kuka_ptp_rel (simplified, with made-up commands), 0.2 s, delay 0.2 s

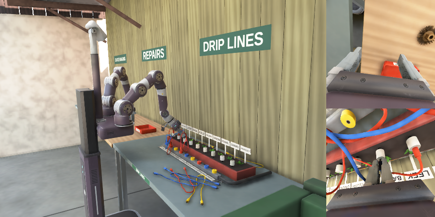R joints -8 47 1 126 29 -31 -5, 508 -184 124, 57 -17 -80, 29 96 0, 11. L joints 43 23 26 104 0 27 -43, 323 433 155, 0 0 -100, 0 100 0, 94. Torso joints 777. Base. Camera -421 -1693 636, 45 88 -17, 89 -46 -4

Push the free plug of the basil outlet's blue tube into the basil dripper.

R: PTP_REL {A1 0.05, A2 0.56, A3 0.38, A4 -0.21, A5 -0.59, A6 -0.64, A7 0.64}
R: GRIP(0.0)
L: PTP_REL {A1 -0.04, A2 0.02, A3 -0.01, A4 -0.02, A5 -0.03, A6 0.02, A7 0.07}
